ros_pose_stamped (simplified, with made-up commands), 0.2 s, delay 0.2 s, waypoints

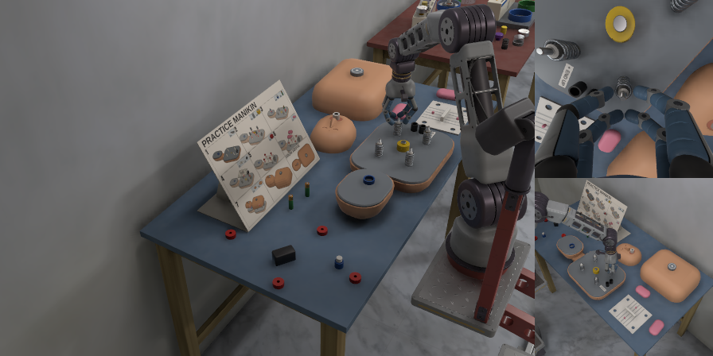R 719 -395 105, 0 -3 -100, 83 55 -2, 26, tips 18 -21 146, 18 21 147, -18 9 142, -18 -8 142. Base. Camera 129 1196 1108, 47 -65 -60, -83 -55 -5
pose: {position: {x: 0.7191, y: -0.3948, z: 0.1050}, orientation: {x: 0.474, y: 0.881, z: -0.014, w: 0.007}}
gripper: {position: 0.0264}
thumb: {thumb_x: 0.0184, thumb_y: -0.0213, thumb_z: 0.1464}
index: {index_x: 0.0184, index_y: 0.0211, index_z: 0.1466}
middle: {middle_x: -0.0184, middle_y: 0.0085, middle_z: 0.1423}
ring: {ring_x: -0.0184, ring_y: -0.0085, ring_z: 0.1423}
base: {forward: 0.0000, left: 0.0000, turn_left: 0.000}

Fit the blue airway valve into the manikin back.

pose: {position: {x: 0.7109, y: -0.3282, z: 0.1550}, orientation: {x: 0.474, y: 0.881, z: -0.014, w: 0.006}}
gripper: {position: 0.0349}
thumb: {thumb_x: 0.0184, thumb_y: -0.0256, thumb_z: 0.1463}
index: {index_x: 0.0184, index_y: 0.0258, index_z: 0.1466}
middle: {middle_x: -0.0184, middle_y: 0.0243, middle_z: 0.1458}
ring: {ring_x: -0.0184, ring_y: -0.0242, ring_z: 0.1458}
base: {forward: 0.0000, left: -0.0006, turn_left: 0.000}
